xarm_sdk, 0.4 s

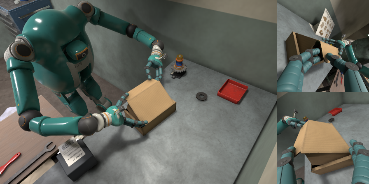R 596 -176 971, 33 85 -41, 79 -49 -37, 126, tips 0 -82 142, 12 77 145, -12 78 144. L 593 18 990, 28 -94 -19, -62 -33 71, 14, tips 0 17 145, 12 -16 147, -12 -13 146. Base. Camera 904 -580 1614, -39 57 -72, 88 47 -10
right.set_servo_cartesian([595.8, -175.8, 971.5, -138.5, -56.4, 21.9])
right.set_gripper_position(850)
right.move_thumb(0.0, -81.6, 142.3)
right.move_index(11.5, 77.2, 144.7)
right.move_middle(-11.5, 77.5, 144.5)
left.set_servo_cartesian([592.7, 17.8, 989.6, 104.7, -42.7, 6.7])
left.set_gripper_position(97)
left.move_thumb(0.0, 16.8, 145.0)
left.move_index(11.5, -16.1, 147.0)
left.move_middle(-11.5, -13.1, 146.0)
base.move(0.0, 0.0, 0.0)

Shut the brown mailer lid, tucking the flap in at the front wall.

right.set_servo_cartesian([602.0, -178.4, 963.6, -140.2, -56.9, 23.3])
right.set_gripper_position(848)
right.move_thumb(0.0, -75.5, 144.7)
right.move_index(11.5, 77.6, 144.5)
right.move_middle(-11.5, 77.0, 144.8)
left.set_servo_cartesian([620.2, 46.9, 1011.3, 112.4, -44.1, -2.3])
left.set_gripper_position(84)
left.move_thumb(0.0, 16.1, 145.9)
left.move_index(11.5, -15.1, 147.1)
left.move_middle(-11.5, -14.0, 146.9)
base.move(0.1, 0.0, 0.0)
